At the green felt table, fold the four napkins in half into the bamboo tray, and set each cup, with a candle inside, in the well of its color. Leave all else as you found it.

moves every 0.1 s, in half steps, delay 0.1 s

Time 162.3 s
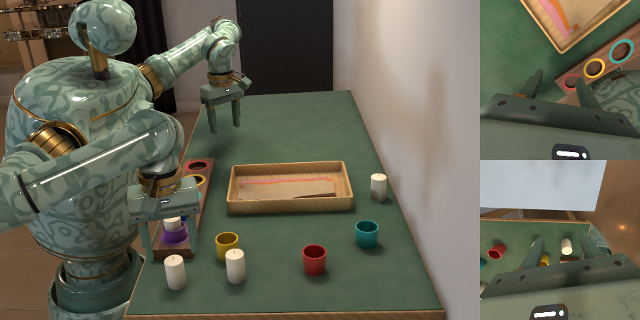C526 R461627424500600499402499480065e395588400 L482630569500600499420500440064e479579642

L524496557502492500500
L517496538502494500500
L511498525500496500500
hold
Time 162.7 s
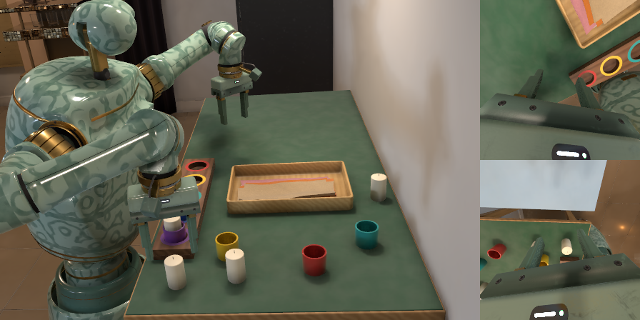C526 R461627424500600499402499480065e395588400 L487629582500600499424500435064e471584652

L501500504
hold
hold
B500504504
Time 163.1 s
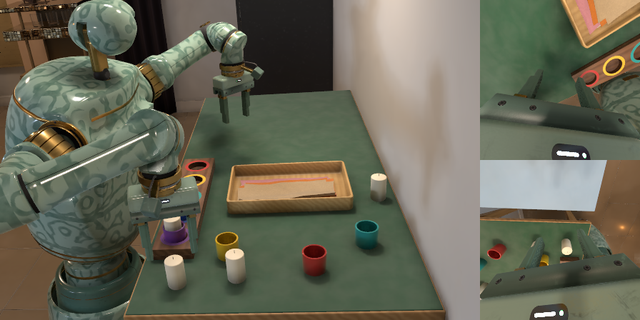C526 R461627424500600499402499480065e395588400 L488629583500600499424500434064e470584653

B498514517
B496527534
B494538547
B493543552
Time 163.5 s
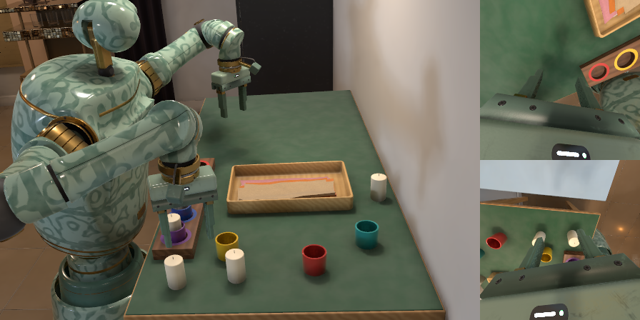C526 R470627438500600499404499473065e403588407 L485629599500600500429500429064e464584664

L498500502500500500500 B494540549
B495532540
B497520525
hold
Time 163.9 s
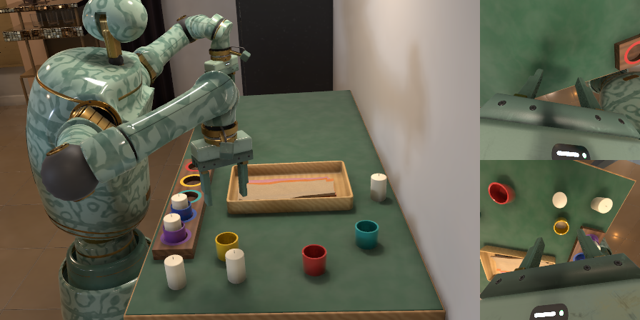C526 R484626469500600498408499460065e423588430 L478629630500600499440499420064e447584693

hold
hold
hold
hold
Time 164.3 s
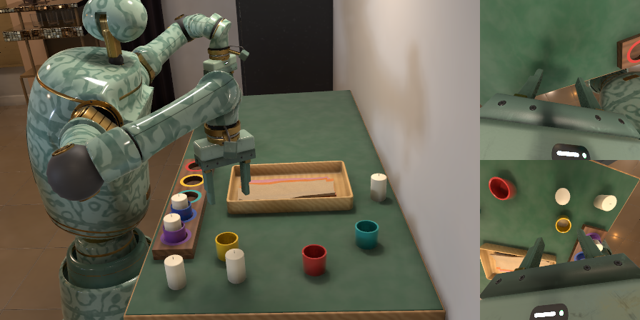C526 R484627469500600499408499460065e425588432 L477629630500600500440500420064e445584695

hold
L500498498
hold
hold
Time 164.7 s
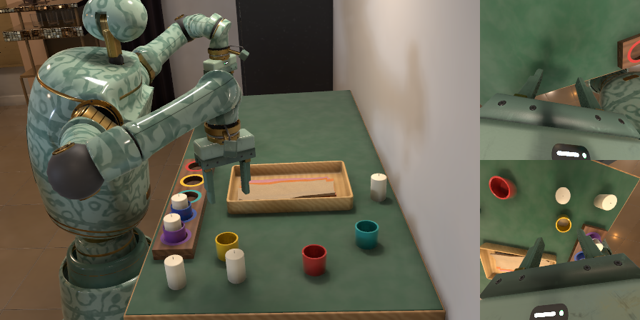C526 R484627470500600499408499460065e425588432 L477629631500600500440500420064e445584695

hold
R499504494500498500500
R500510488
R501518478500496500500
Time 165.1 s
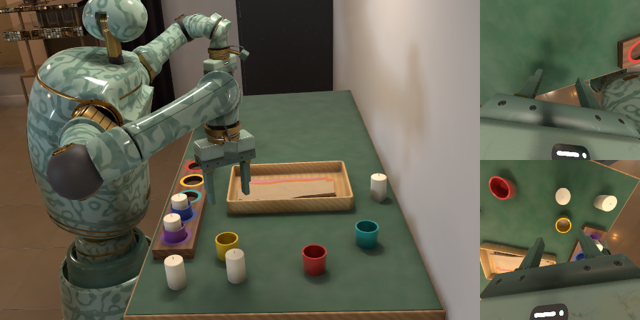C526 R484627469500600499409499459065e425588432 L477629631500600500440500420064e445584695

R502526469502492500500
R501534462502490500500
R502540455500490500500
R503542459500490500500
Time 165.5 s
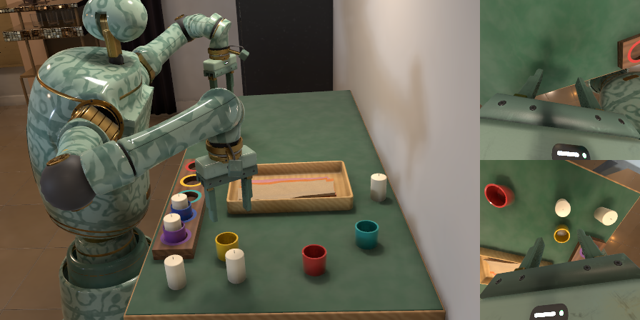C526 R485634461500600499411499454065e422592431 L477629631500600500440500420064e445584695

R501540466502492498500
R500534474500494498500
R500528482
R499520492
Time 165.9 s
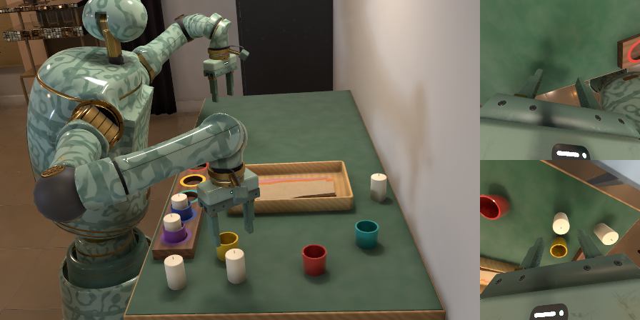C526 R485643454500600500414500449065e418597430 L477629631500600500440500420064e445584695

R499512496500500500500
hold
R500500500
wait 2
R498504498
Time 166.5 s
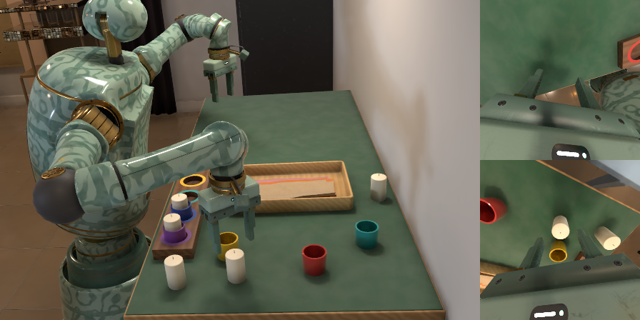C526 R486645454500600500414500449065e417598429 L477629631500600500440500420064e445584695

R500508498
R499514496
R499518496
R497522496
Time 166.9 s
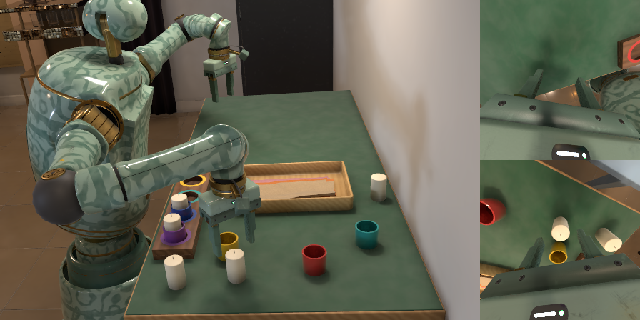C526 R486647453500600500414500449065e417598429 L477629631500600500440500420064e445584695

R498522498
R500520500
R500518500
R500514498
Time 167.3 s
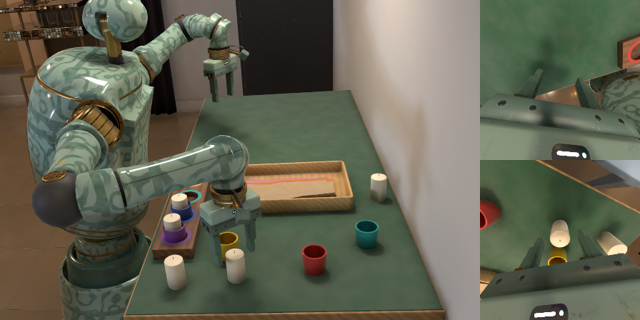C526 R486652453500600500414500449065e417599429 L477629631500600500440500420064e445584695

R498508498
hold
hold
R500500500500500500494
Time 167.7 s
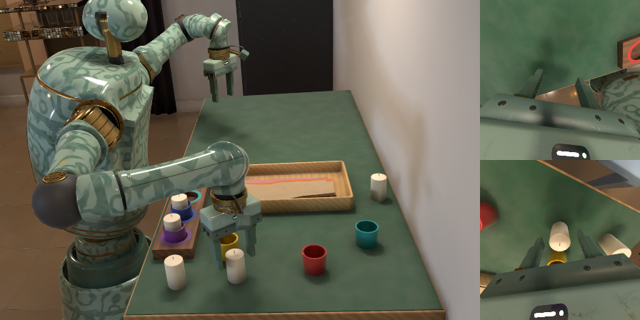C526 R486654452500600500414500448065e417600429 L477629631500600500440500420064e445584695

hold
hold
R498498500500500500494
hold
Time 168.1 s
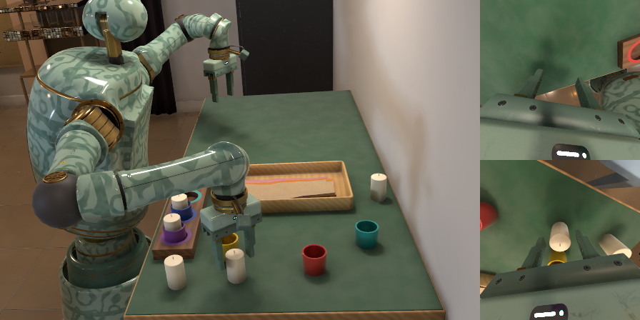C526 R486654452500600500414500448059e417600429 L477629631500600500440500420064e445584695

R500498500500500500494
hold
R500500500500500500494
hold
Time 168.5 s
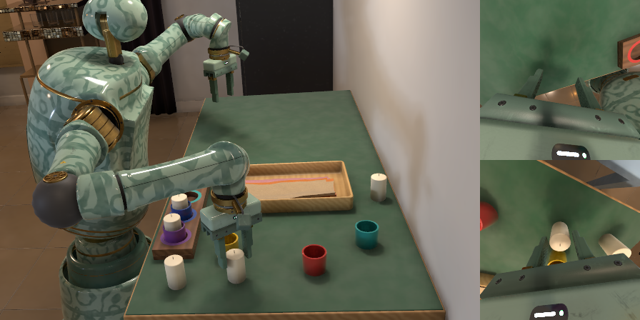C526 R486654452500600500414500448047e417600429 L477629631500600500440500420064e445584695

R498500500500500500494
hold
R498498500500500500494
hold
hold
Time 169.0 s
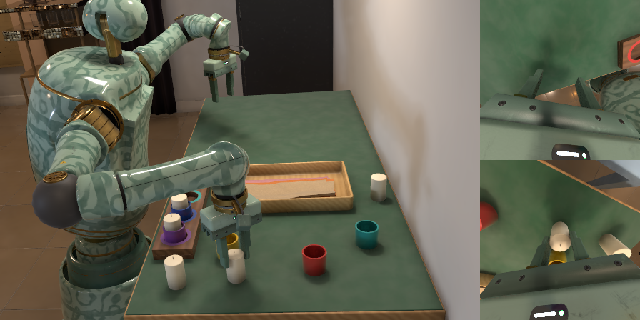C526 R486654452500600500414500448037e417600429 L477629631500600500440500420064e445584695

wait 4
R500492500
R500484500
R500474502
R498464502
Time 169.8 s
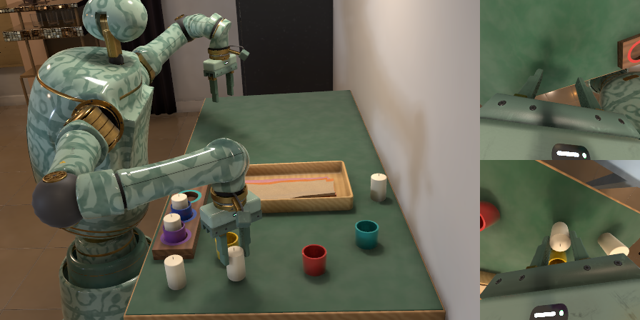C526 R486652452500600500414500448037e417600429 L477629631500600500440500420064e445584695

R497456505
R495452511
R495458523
R492466533500502500500
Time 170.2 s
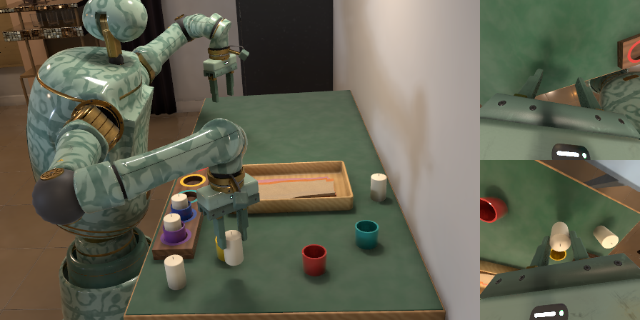C526 R485643454500600500414500449037e417598429 L477629631500600500440500420064e445584695

R490476542
R486484546500502500500
R487494550500504500500
R488500548
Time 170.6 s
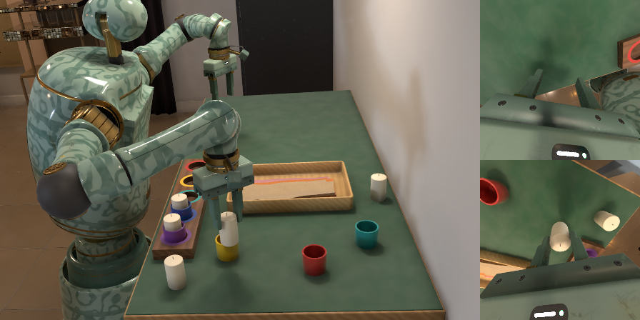C526 R483638464500600499413500450037e419596430 L477629631500600500440500420064e445584695

R489504540
R492506529502502500500
R496506517
R497504508
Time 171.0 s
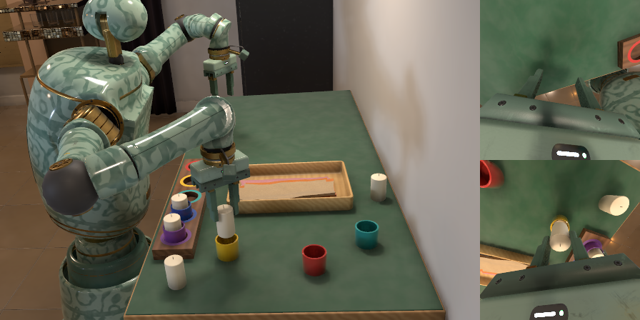C526 R481639472500600500412500452037e422595430 L477629631500600500440500420064e445584695

hold
R498500500
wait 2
R498500500
R498502500
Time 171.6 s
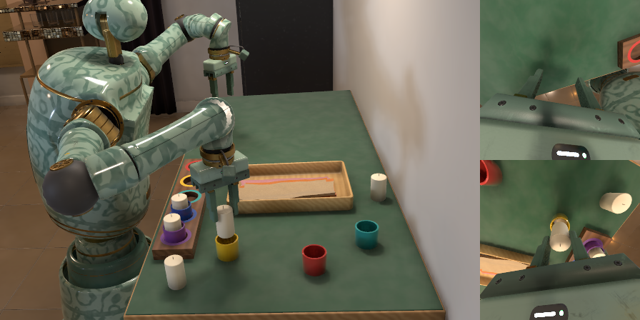C526 R481640472500600500412500452037e422595430 L477629631500600500440500420064e445584695

R498506500
R498508500
R498508500
R500508502
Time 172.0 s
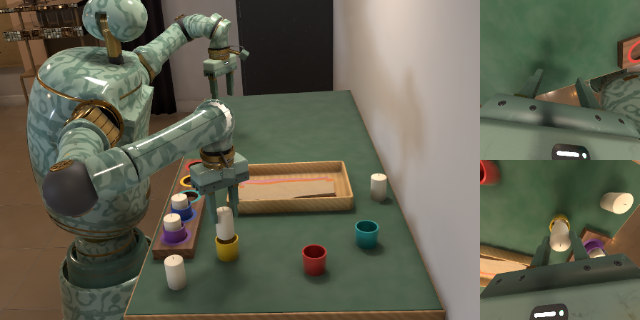C526 R481641472500600500412500452037e422595430 L477629631500600500440500420064e445584695

R500508502
R498508500
R498506498
hold
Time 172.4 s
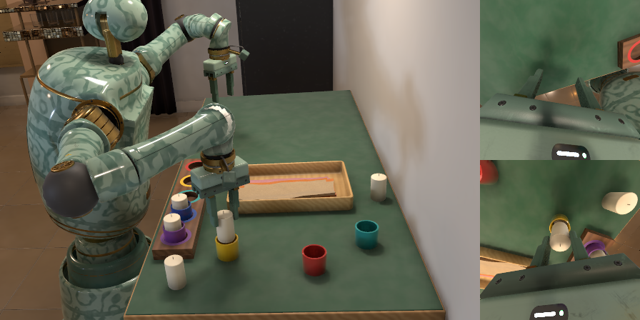C526 R481644473500600500412500452037e422596430 L477629631500600500440500420064e445584695

R500500500
hold
hold
R498504500
R498508500
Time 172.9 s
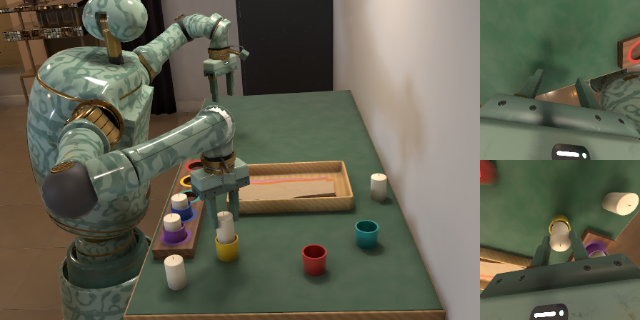C526 R481644472500600500412500452037e422596430 L477629631500600500440500420064e445584695

R498516500
R498522500
R500524500
R498522500
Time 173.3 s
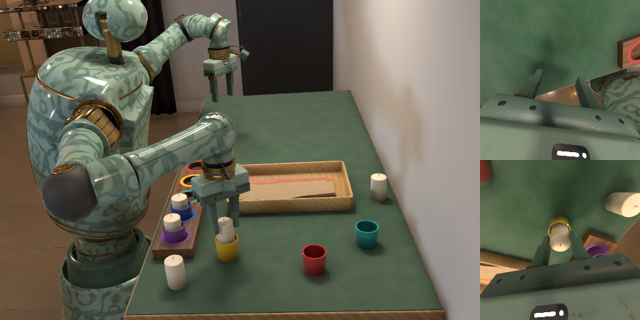C526 R481648472500600500412500452037e421597430 L477629631500600500440500420064e445584695

R498518500
R500512500
R500506500
R500502500
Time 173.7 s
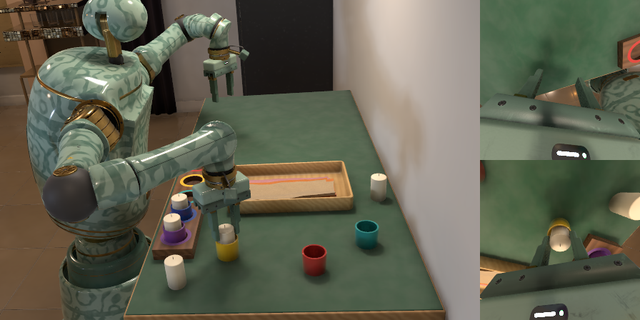C526 R481652472500600500412500452037e421598430 L477629631500600500440500420064e445584695

R498500500
hold
hold
hold
R500500500500500500527
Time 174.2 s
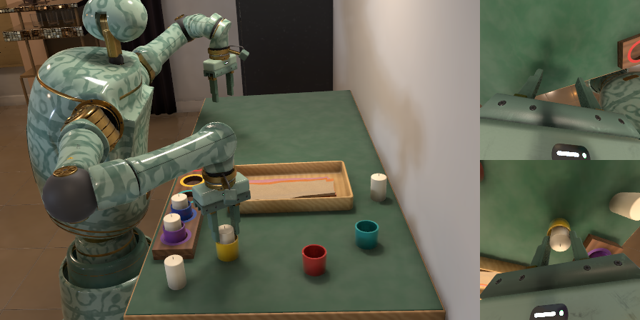C526 R481653472500600500412500452037e421598430 L477629631500600500440500420064e445584695

hold
hold
hold
hold
R500504500
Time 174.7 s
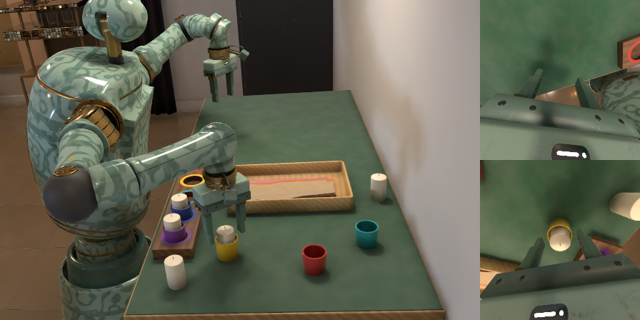C526 R481653472500600500412500452064e421598430 L477629631500600500440500420064e445584695

R500510500
R498516500
R498520500
R500520502
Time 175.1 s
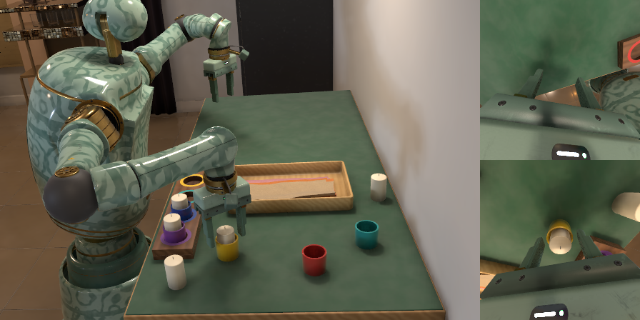C526 R481656472500600500412500452064e422598430 L477629631500600500440500420064e445584695

R500516502
R498512500
R498506500
hold
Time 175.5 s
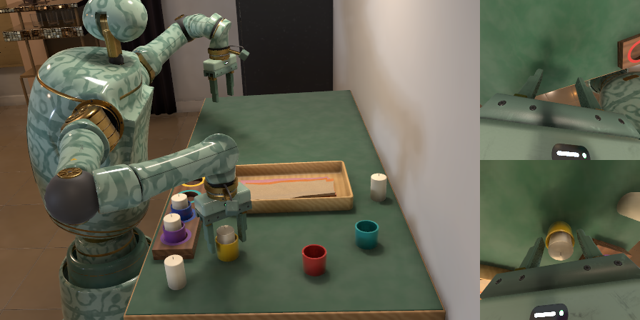C526 R481659473500600500412500452064e422599430 L477629631500600500440500420064e445584695

hold
R500500500500500500494
hold
R500498500500500500494
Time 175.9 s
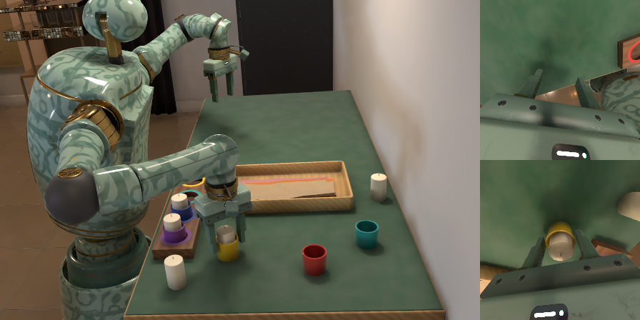C526 R481659473500600500412500452058e422599430 L477629631500600500440500420064e445584695

hold
R498498500500500500494
hold
R498500500500500500494
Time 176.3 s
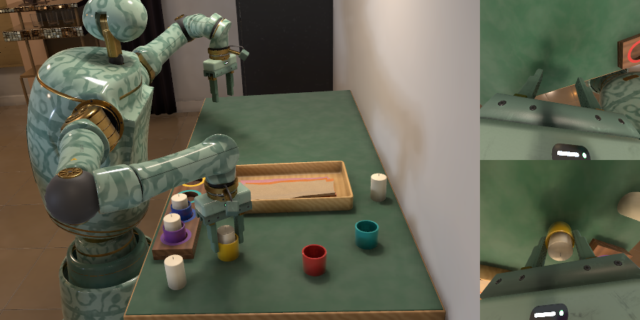C526 R481659473500600500412500452049e422599430 L477629631500600500440500420064e445584695

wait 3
R500494500
R500490500
R500480500e500490498
R498470500e498488498
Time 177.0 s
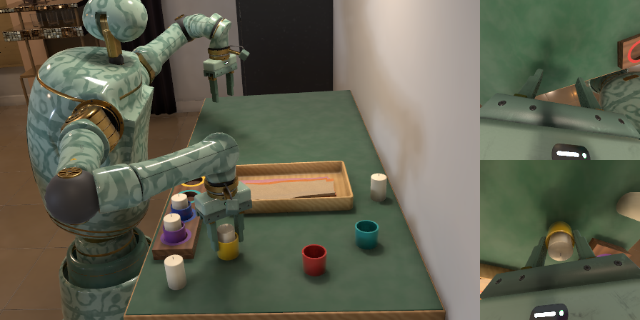C526 R481658473500600500412500452049e422599430 L477629631500600500440500420064e445584695

R498460502
R499456504
R500452512
R499452522
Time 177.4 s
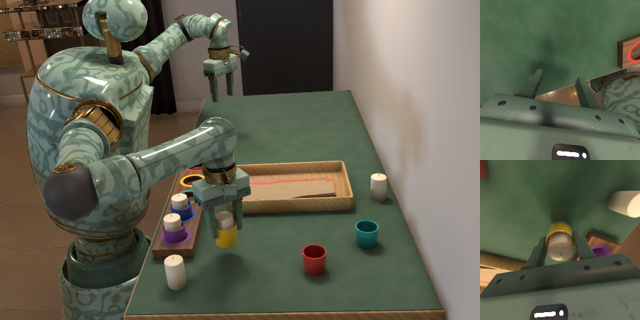C526 R481649473500600500412500452049e422597430 L477629631500600500440500420064e445584695

R499454534
R496458545
R495464555
R491472564
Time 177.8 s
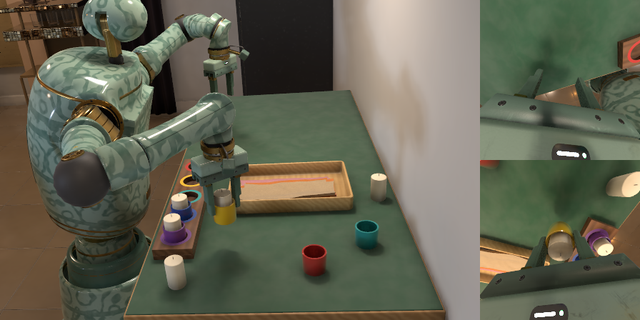C526 R480640482500600500412500452049e427592432 L477629631500600500440500420064e445584695

R487480570e543466522
R486488575500502500500e548466526
R483494579e552470529
R481498581502502500500
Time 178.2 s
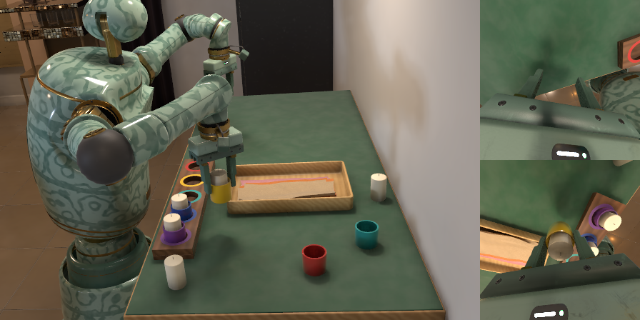C526 R478636498500600499412500452049e437585437 L477629631500600500440500420064e445584695

R481498583502502500500
R481500583
R481502581502502500500
R478502578
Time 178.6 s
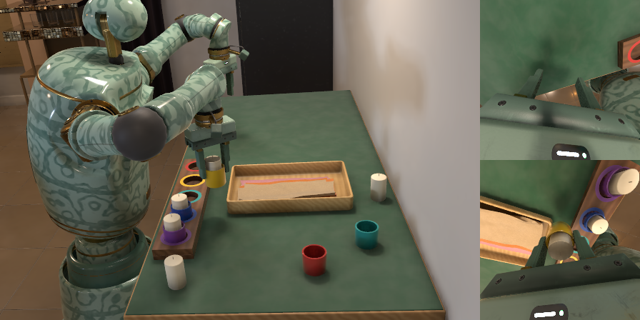C526 R474636516500600499411500453049e450579446 L477629631500600500440500420064e445584695

R475504572502502502500
R473510568
R468514565502502500500
R464514561
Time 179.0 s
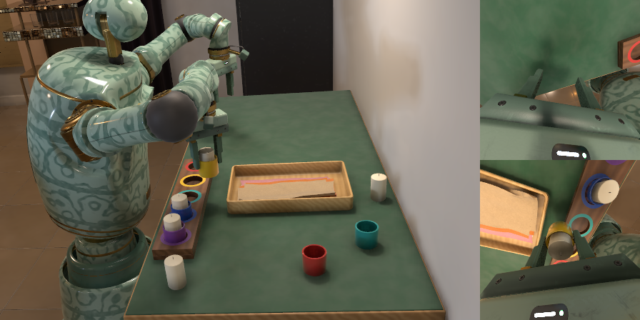C526 R468638532500600500411500455049e463577458 L477629631500600500440500420064e445584695

R465516557500502500500
R467518551
R470520544e531504550
R475522538e525504547
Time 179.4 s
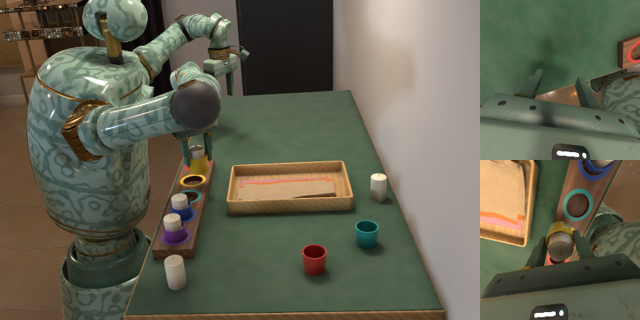C526 R461642544500600499410500456049e473578472 L477629631500600500440500420064e445584695

R479524527
R483524521
R488522514
R491516509
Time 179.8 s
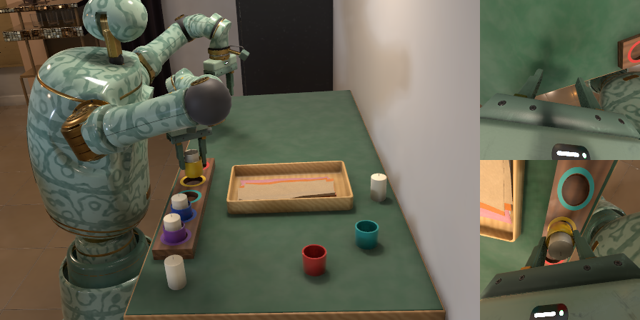C526 R457648550500600499410500456049e478579481 L477629631500600500440500420064e445584695

R493510507
R497506505
R498502502
R498500500
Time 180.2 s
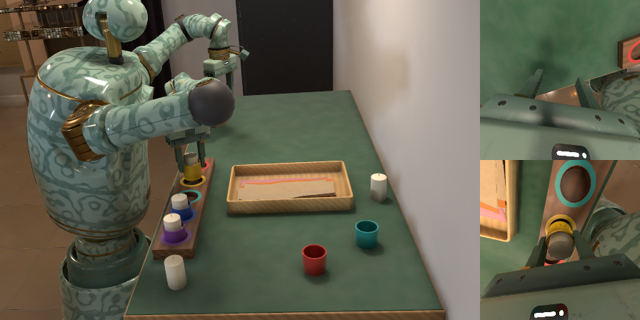C526 R456650551500600500410500456049e479581484 L477629631500600500440500420064e445584695

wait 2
R498500498
R498502498
R498506498
R498508498
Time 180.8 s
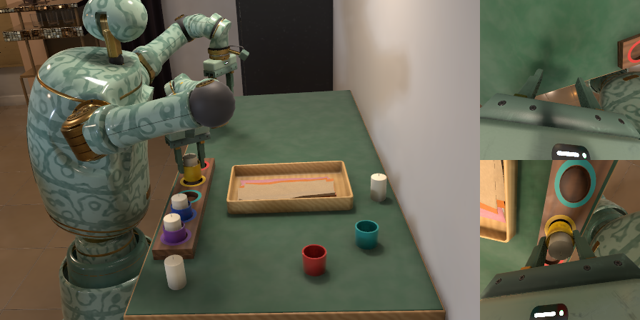C526 R455651551500600500410500456049e479582484 L477629631500600500440500420064e445584695

R498506498
R498506500
R498506500
R498506500
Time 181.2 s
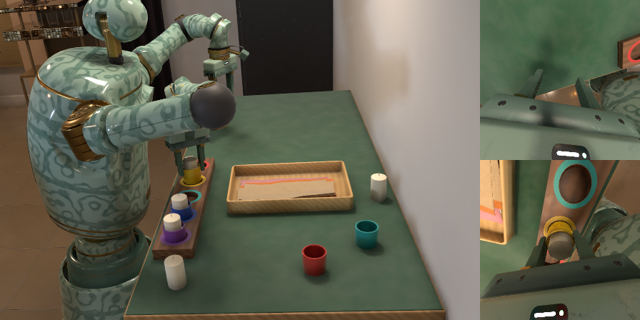C526 R455653551500600500410500456049e480583484 L477629631500600500440500420064e445584695

R498504500
R500502500
hold
hold
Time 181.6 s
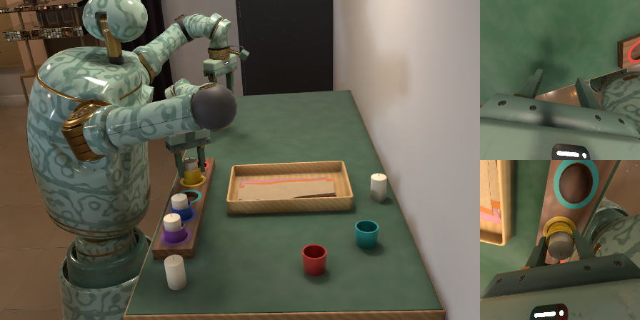C526 R455654551500600500410500456049e480584484 L477629631500600500440500420064e445584695

hold
R498500500
R498502500
R498504498
R500506498
R500508500
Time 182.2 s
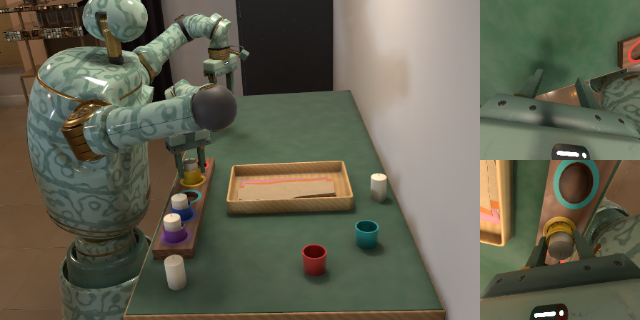C526 R455655551500600500410500456049e480584484 L477629631500600500440500420064e445584695

R498508500
R498504500
hold
R500500500
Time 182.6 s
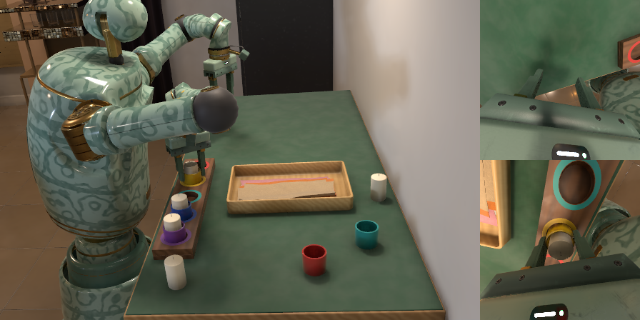C526 R455656551500600500410500456049e480585485 L477629631500600500440500420064e445584695

hold
hold
R500500500500502500515
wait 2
R498500500
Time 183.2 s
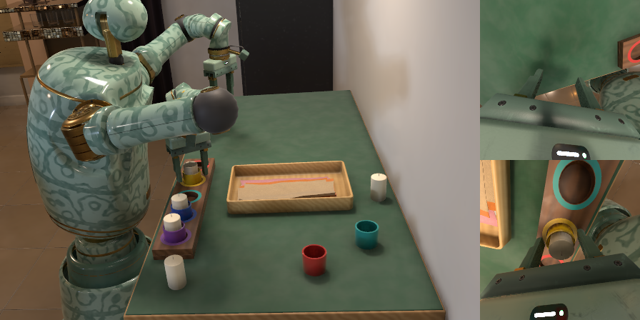C526 R455656551500600500410500456064e480585484 L477629631500600500440500420064e445584695

hold
hold
hold
R500492500
R500484500
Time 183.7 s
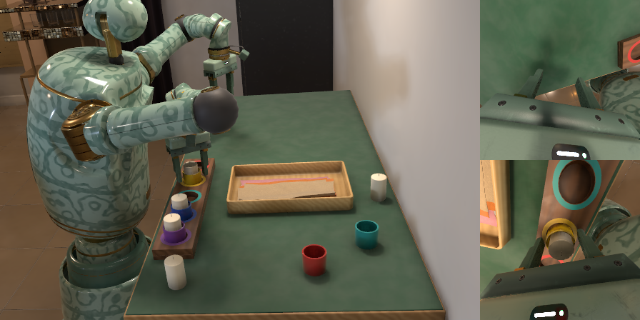C526 R455656551500600500410500456064e480585485 L477629631500600500440500420064e445584695

R498476498
R498470498
R500462500
R502456498
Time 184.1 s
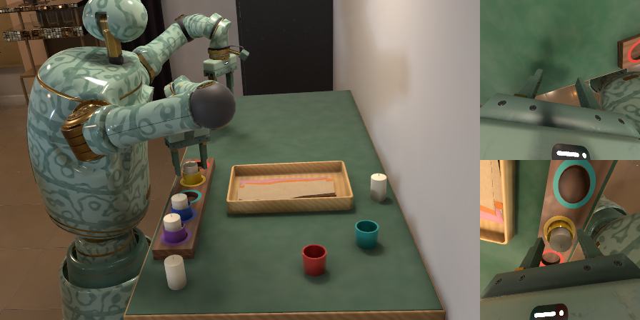C526 R455651550500600500410500456064e479583484 L477629631500600500440500420064e445584695

R507456489
R514458482
R522462471
R529466462
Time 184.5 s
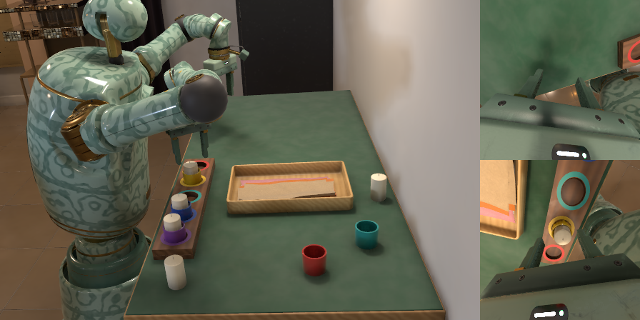C526 R457641548500600500410500456064e476577479 L477629631500600500440500420064e445584695

R531472449
R532478439
R531486431
R530492423500502500500
